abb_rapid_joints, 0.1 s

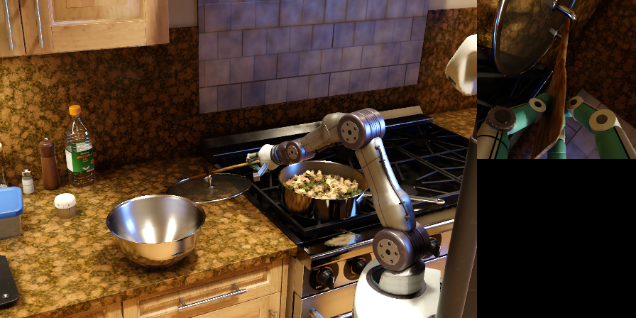R joints 31 25 105 -12 0, 533 -287 166, 76 -46 -46, 40 -24 89, 0, tips 0 -10 124, 3 2 122, -4 2 122. Torso joints 597. Camera 57 1239 869, 30 -87 -40, -94 -33 2
MoveAbsJ [31.3,25.3,104.6,-12.2,0.2], vmax, fine, tool0;
g_MoveTo 0.0;
Set_thumb [0.0,-10.1,123.6];
Set_index [3.4,2.0,121.6];
Set_middle [-4.0,2.3,121.9];
Set_torso [596.5];

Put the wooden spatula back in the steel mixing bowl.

MoveAbsJ [30.9,23.0,108.1,-13.2,0.1], vmax, fine, tool0;
g_MoveTo 30.3;
Set_thumb [0.0,15.5,106.0];
Set_index [-21.4,-12.6,97.2];
Set_middle [21.5,-12.8,97.0];
